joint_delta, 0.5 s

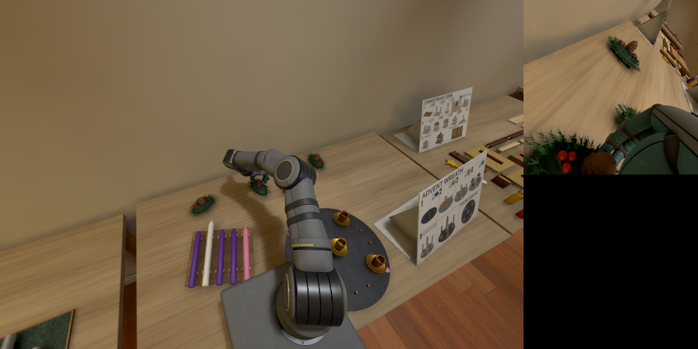R joints 24 72 47 69 97 -83 -49, 569 -82 54, 0 0 -100, -7 -100 0, 22, tips 12 22 105, 17 56 106, 4 56 105. Torso joints 596. Base. Head -22 48. Camera 13 129 766, 62 -25 -74, -37 -93 0

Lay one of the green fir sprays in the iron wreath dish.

R500503498501498504503482t502519494i500487495m500495498 B500500500
